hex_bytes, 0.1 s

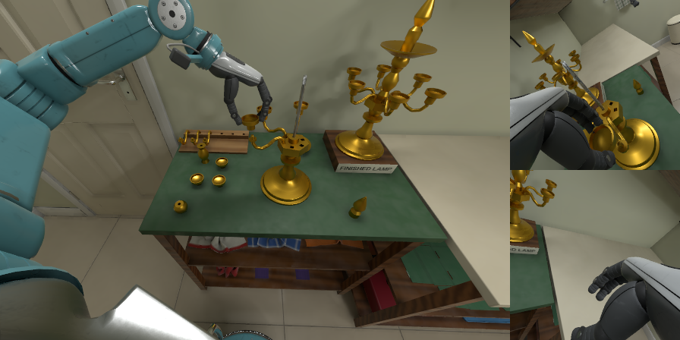R 452 195 100, -9 99 10, 76 0 65, 52, tips 15 13 124, 24 80 125, 6 80 125. L -12 232 394, 11 99 -11, -97 8 -25, 36, tips 15 -21 124, 24 -72 125, 7 -72 125. Base. Camera 489, 0 72 69, 100 0 0

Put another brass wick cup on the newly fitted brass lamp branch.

80080080080080080074A80080080080080080080080080080E800839800800800C7B800800800800800800800800800800800800
